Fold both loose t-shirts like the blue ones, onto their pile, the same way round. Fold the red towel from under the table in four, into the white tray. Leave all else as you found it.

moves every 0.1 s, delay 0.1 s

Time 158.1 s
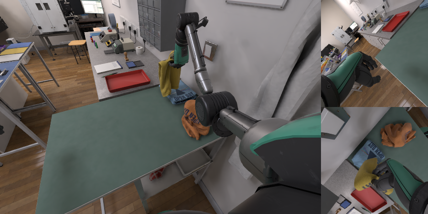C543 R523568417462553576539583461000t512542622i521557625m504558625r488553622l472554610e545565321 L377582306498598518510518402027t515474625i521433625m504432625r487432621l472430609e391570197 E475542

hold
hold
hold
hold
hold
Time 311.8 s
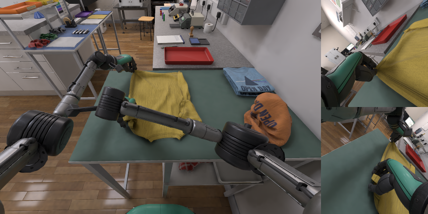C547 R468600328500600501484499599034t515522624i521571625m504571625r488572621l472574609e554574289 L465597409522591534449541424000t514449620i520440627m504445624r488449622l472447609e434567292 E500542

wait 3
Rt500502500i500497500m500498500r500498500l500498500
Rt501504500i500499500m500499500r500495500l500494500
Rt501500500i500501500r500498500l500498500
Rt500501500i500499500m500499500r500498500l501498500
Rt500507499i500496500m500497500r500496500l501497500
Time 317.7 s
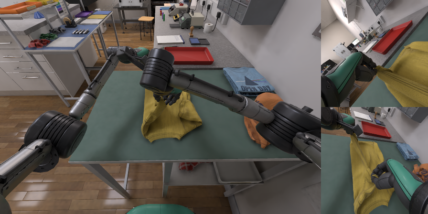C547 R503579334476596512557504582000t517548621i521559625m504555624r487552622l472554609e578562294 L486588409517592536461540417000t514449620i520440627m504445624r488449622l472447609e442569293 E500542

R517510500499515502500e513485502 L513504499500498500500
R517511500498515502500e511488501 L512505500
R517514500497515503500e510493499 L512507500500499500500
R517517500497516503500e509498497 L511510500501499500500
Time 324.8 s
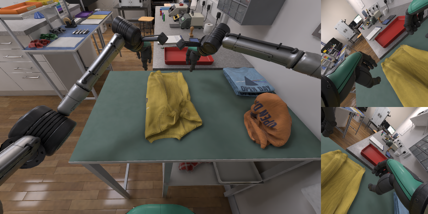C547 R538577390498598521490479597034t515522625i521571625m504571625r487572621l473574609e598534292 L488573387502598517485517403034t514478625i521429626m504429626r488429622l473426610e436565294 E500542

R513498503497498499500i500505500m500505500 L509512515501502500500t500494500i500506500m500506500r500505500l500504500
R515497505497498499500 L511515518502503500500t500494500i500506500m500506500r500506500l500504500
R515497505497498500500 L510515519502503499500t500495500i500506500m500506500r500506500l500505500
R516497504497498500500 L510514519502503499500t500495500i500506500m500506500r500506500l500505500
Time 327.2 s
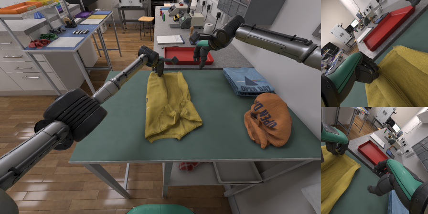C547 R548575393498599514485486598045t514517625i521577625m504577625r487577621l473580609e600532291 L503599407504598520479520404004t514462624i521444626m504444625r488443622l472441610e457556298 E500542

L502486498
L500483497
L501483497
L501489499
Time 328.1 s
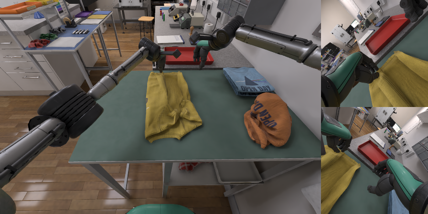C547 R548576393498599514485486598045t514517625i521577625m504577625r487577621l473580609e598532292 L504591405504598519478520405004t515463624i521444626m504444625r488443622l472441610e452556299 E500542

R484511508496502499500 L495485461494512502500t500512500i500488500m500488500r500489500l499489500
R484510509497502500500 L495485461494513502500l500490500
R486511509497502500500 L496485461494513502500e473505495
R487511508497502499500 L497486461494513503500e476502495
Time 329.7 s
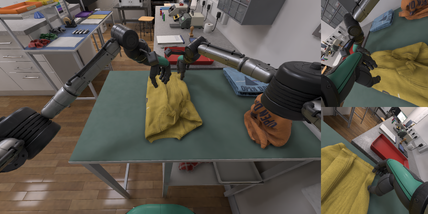C547 R530598403500600503491497600045t514517625i521577625m504577625r487577621l473580609e572541301 L503578358502600503420503439028t515475624i521432626m504431625r488431622l473429609e426565291 E500542

R509500500 L506500492499506500500
R509500500 L506500492500505500500
R508500500 L506501492500505500500
R508500500 L506501493500506500500
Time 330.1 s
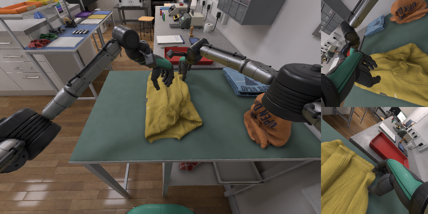C547 R533599403500600504491496600045t514517625i521577625m504577625r487577621l473580609e573542301 L506578354502600502415503447028t515475624i521432626m504431625r488431622l473429609e426565291 E500542

R508500500 L506500493500506500500
R508500500 L506500492500506500500
R509501500 L506501492500506500500
R509501499 L506501492500506500500
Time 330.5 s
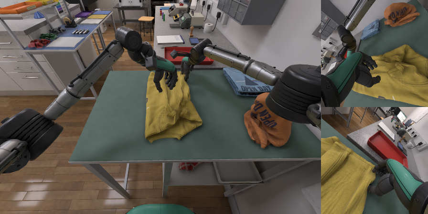C547 R537599403500600504491496600045t514517625i521577625m504577625r487577621l473580609e576542300 L508579351502600502411503455028t515475624i521432626m504431625r488431622l473429609e428566291 E500542

R508500499 L506501492500505500500
R508498500t501503500i500498500m500498500r500498500l500499500e504496499 L506500492500506500500
R506489500t501506499m500499500r500495500l500494500e505491500 L508501492500507500500
R505478500t500502500m500498500r500498500l500499500 L510502492500508500500
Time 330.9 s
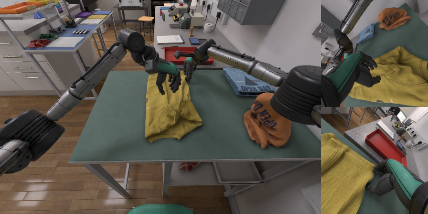C547 R540600403500600504491496600044t515517625i521576625m504576625r487577621l473579609e578542300 L511579347503600502407503463028t515475624i521432626m504431625r488431622l473429609e428566291 E500542

R504474500t500504500r500496500l500496500 L511503492499509500500
R503473500t500499500r500501500l500501500 L511501493500509500500
R502484499 L507501495
R500494500t500498500
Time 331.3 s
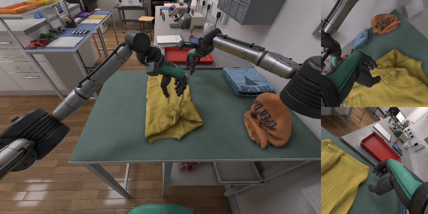C547 R542589403500600504491496600038t515521624i521575625m504575625r487573621l473575610e581537300 L516580344503600501403503476028t515475624i521432626m504431625r488431622l473429609e432566292 E500542

Rr500501500
hold
R500500500500499499500t500501500i500498500m500499500r500499500l500499500 L501500500500501500500
R499501500500494498500t500504500 L505503498500502500500
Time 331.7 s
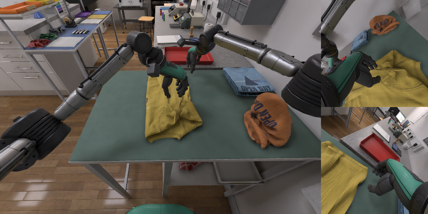C547 R542588403500600504491496600040t515520624i521575625m504574625r487575621l473577610e581536300 L516580344503600501403503477028t515475624i521432626m504431625r488431622l473429609e432566292 E500542

R497502500501488497500t500501500i500499500 L510506497500503500500
R496503501501485497500 L513508497500504500500
R497503502500485497500 L513508496500504500500
R496502501500485497500t500499500 L513508496500504500500
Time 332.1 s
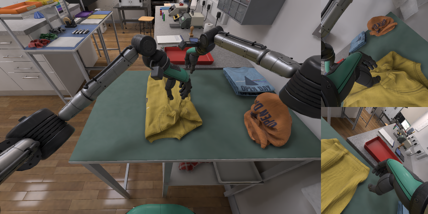C547 R541589403503600505473496596037t515521624i521573625m504574625r487574621l473576610e579538300 L521583343503600501402503482028t515475624i521432626m504431625r488431622l473429609e435567292 E500542

R495503500501485496500 L513508497500504500500
R496503501501486496500 L513508497500504499500
R497503501500486497500 L512509496500504499500
R495506502501486498500 L509512496500502500500
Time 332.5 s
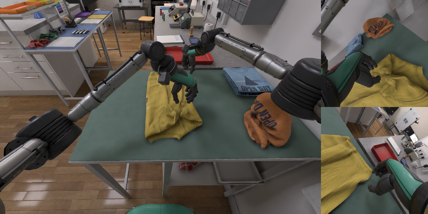C547 R540590404507600507455497589038t515521624i521573625m504574625r487574621l473576610e576539301 L526586341503600501401503487028t515475624i521432626m504431625r488431622l473429609e439568293 E500542

R495511503501486498500 L507515497
R495513503501486498500 L506517497
R496512503502487498500 L505516497
R497511502501492498500 L503513498
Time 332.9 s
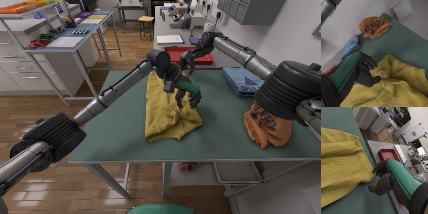C547 R538594405508599509437498578038t515521624i521573625m504574625r487574621l473576610e568541302 L529593340503600501401503489028t515475624i521432626m504431625r488431622l473429609e441570292 E500542

R499510501 L501511499
R499509500 L500510500
R500509500e487500499 L500509500
R500505500e489499500
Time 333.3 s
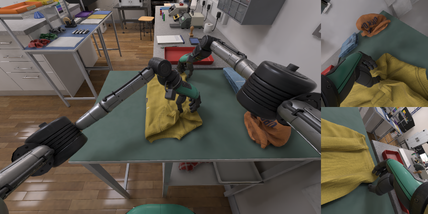C547 R537599406509599511432498573038t515521624i521573625m504574625r487574621l473576610e560542302 L530598340503600501401503489028t515475624i521432626m504431625r488431622l473429609e441572290 E500542

R500502500500500500500e495499499 L500501499
hold
hold
Ri500501501 L500501501
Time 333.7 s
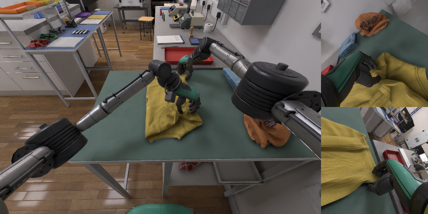C547 R537600406509599511432498573037t515521624i521573625m504573625r487574621l473576610e557542303 L530600340503600501401503489028t515475624i521432626m504431625r488431622l473429609e441573290 E500542

Re497499500 L500502501
hold
L500501500
Ri500502500
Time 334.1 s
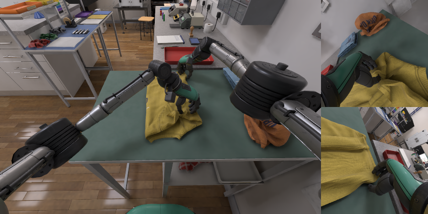C547 R537600406509599512432498573037t515521624i521572626m504573625r487574621l473576610e556541303 L530600340503600501401503489028t515475624i521432626m504431625r488431622l473429609e441573290 E500542

hold
Rt500502500i500499500m500498500r500498500l500499500 Lt500498500i500502500m500502500r500502500l500502500
Rt500503500i500498500m500499500r500494500l500494500 Lt500495499i500504499m500501500r500506500l500507500
Rt501509499i500495500m500498500e508502499 Lt501490498i500506498m500502499r500506500
Rt500501500i500499500m501500500r500498500l500498500 Li500505499m500502499r500505500
R501503499t500505499i500496499m500498500r500497500l500497500 Lt500496499i500502500
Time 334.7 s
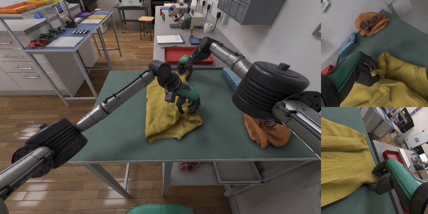C547 R537600406509599512432498573030t515526624i521571625m504572625r487568621l473571610e557542302 L530600340503600501401503489019t515468623i521436624m504433625r488437622l473435609e441573290 E500542

Rr500497500l500497500 Ll500501500
Rt500508498i500494499m500496499 Lt500496499i500503499m500502500r500501500l500501500
Rt501513497i500491499m500495499l500498500 Lt500494499i500504499l500501500
R500502499t502520493i500486497m500493498r500499500e494499499 Lt501489497i500507498m500504499r500501500l500501500
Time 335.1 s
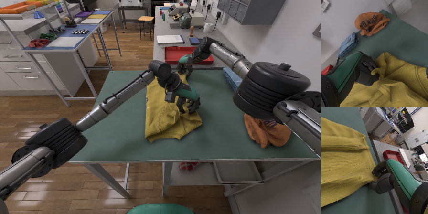C547 R536600406509599512432497573023t515531623i521569625m504569625r488565621l472568610e558542302 L530600340503600501401503489013t516464622i521438624m504435624r488439622l473437609e441573290 E500542

Rt502519493i500486496m500494498r500498500l500498500e486497499 Lt501488496i500507498m500504499r500502500l500502500
Rt502516493i499487496m500493498r500497500l500496500 Lt502486494i499509497m500506498l500502500
Rt501509497r500496500 Lt501489496i499508498r500502500l500502500
Ri500492498m500497500l500496500 Lt501491497m500503500l500502500
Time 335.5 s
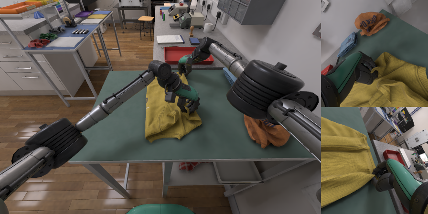C547 R536600406509599511432498573000t517546618i520560623m504560622r488562621l472564610e554541302 L530600340503600501401503489000t515456620i521442624m504441623r488441622l472439609e441573290 E500542

Rt501510496i500490497m500497500r500497500 Lt502488495i500510497m501503500r500502500
Rt501510496i500489497r500497500l500497500e503501499 Li500511497r500503500l500502500
R499501500t501512495i499488496m500496499r500497500e508502500 Lt503486494i499512496m500504499l500502500
Rt501514494i499487496m500496499l500497500e505501500 Lt503485493i499513495m500504499l500502500
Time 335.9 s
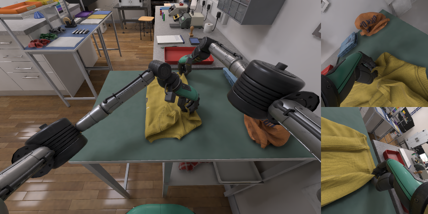C547 R536600406509599511432498573000t517546619i521559624m504559623r488559621l472561610e555541302 L530600340503600501401503489000t515456620i521442625m505442623r488443622l472441609e441573290 E500542

R500501500500500500500i500486495m500496499r500498500 Lr500502500l500502500
Lt503486494l500502500
Ri500486495m501496499r500498500l500498500 Lt503487495i499512496
Rt502515493m501495499 Lt503484493i499514495m500504499
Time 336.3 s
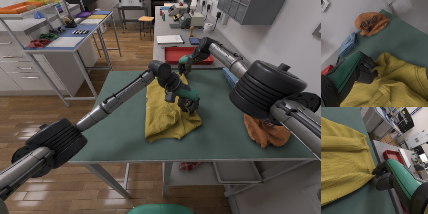C547 R536600406509599512432498573000t517546620i522559624m504557623r488557621l472559610e556541302 L530600340503600501401503489000t515455621i521442625m504443624r488446622l472444609e441573290 E500542

R499502499t502516493i499485495 Lt503481491i499516494m500505498
Rt502516492m500495498r500499500e507502500 Li499517494m500506498r500501500l500501500
Rt502517492m500495498r500498500l500499500 Lt503480491
R499503499t501518491i498484494m500494498l500498500 Lt504480490i499517493r500502500l500501500
Lt504479490i499518493m500506498l500502500
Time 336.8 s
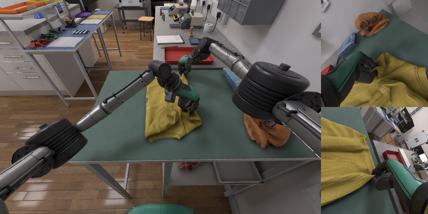C547 R536600406509599512432498573000t517546620i522558625m504556624r488554621l472557610e557542302 L530600340503600501401503489000t515455621i521442626m504444624r488447622l472445609e441573290 E500542

Rr500499500
Rt502519491i499483494m500494498r500499500
Lt503479489m501507497r500501500
Rr500499500l500499500 Li497518492l500501500
Rt502521490i499482493m501493497r500498500l500498500
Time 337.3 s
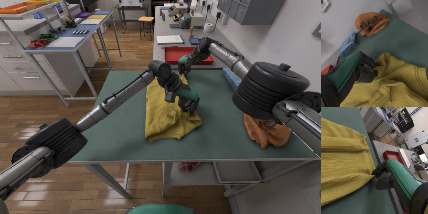C547 R536600406509599512432497573000t517546621i521558626m504555624r488552621l472554610e557542303 L530600340503600501401503489000t516454621i523442626m504444624r488449622l472447609e441573290 E500542

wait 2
Rt502521489
hold
R500503499
R499497501501502501500 L499495500
R498492501502504502500 L498487500
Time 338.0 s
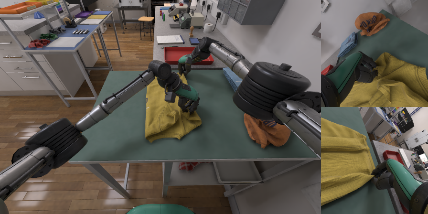C547 R536600406509599512432497573000t517546621i522558626m505555624r488551621l472553610e558542302 L530600340503600501401503489000t516454621i523442626m504444624r488449622l472447609e441573290 E500542

R498488500503504503500m500493497 L499483500
R497486499504504503500 L499482499
R495485499504506503500 L497482498
R493485499504507504500l500499500 L494482498
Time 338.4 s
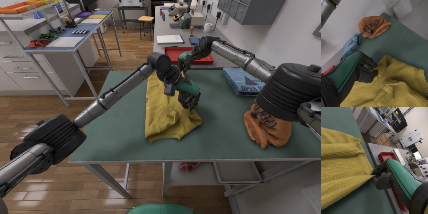C547 R535594406506599516437491577000t517546621i522558626m504554624r488551621l472553610e571542301 L529593339503600501401503489000t516454621i523442626m504445624r488449622l472447609e440571291 E500542

R492484499505507504500 L493483499
R492485499505506504500 L494484499
R495491499 L497489499
R499497500501501501500
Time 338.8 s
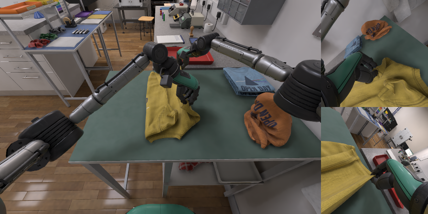C547 R531588406502597522446482582000t517546621i522558626m504554624r488551621l472552610e579540300 L527586339503600501401503489000t516454621i523442626m504445624r488449622l472447609e439569292 E500542

hold
hold
hold
R499499499r500499500
hold
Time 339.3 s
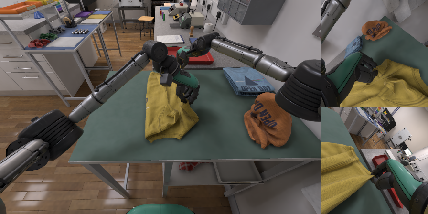C547 R531588406502597523446482582000t517546621i522558626m504554624r488551621l472552610e579539300 L527585339503600501401503489000t516454621i523442626m504445624r488449622l472447609e439568292 E500542

hold
hold
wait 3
R496498501501502501500 L493496498500498501500
R492496501502504503500 L487492496500495502500e487496500
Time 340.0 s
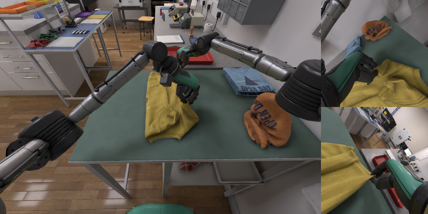C547 R531588406502597523446482582000t517546621i522558626m504554624r488550621l472552610e579539300 L527585339503600501401503489000t516454621i523442626m504445624r488449622l472447609e439568292 E500542

R489495500503504504500 L485491495500494502500
R489496500503504504500 L485492496499494502500
R490499500502503505500 L485497497499495503500
R490502500502502505500 L485502497499496503500
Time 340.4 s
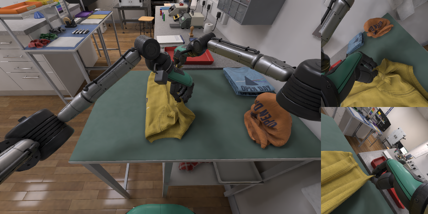C547 R526586407498596527453475585000t517546621i522558626m504554624r488550621l472552610e580539300 L520582337500600500402500480000t516454621i523442626m504445624r488449622l472447609e434567292 E500542

R491504500502502504500 L486506497499497503500
R490504500501501504500 L486506498499497503500
R490504500501501504500 L485506498499496503500
R491504500501501504500 L486505498499496503500
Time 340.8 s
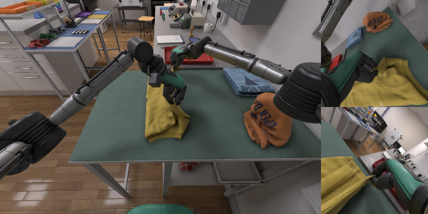C547 R521588407491595529457470585000t517546621i522558626m504554624r488550621l472552610e579541300 L513585336495600499404495474000t515454621i523443626m504445624r488449622l472447609e428568290 E500542

R494502500501501502500i498482492 L491503498
hold
Rt502522489
hold
